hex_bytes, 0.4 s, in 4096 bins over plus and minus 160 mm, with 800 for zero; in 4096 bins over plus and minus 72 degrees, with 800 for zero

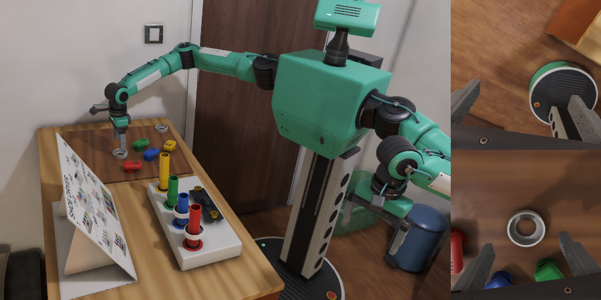R -354 756 1329, 1 100 1, -50 0 87, 80. L 393 553 646, 1 100 0, -70 0 71, 110. Base. Camera 833, 5 49 87, 99 -11 0

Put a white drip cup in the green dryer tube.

81B813A31800800800460800800800800800800000800800800
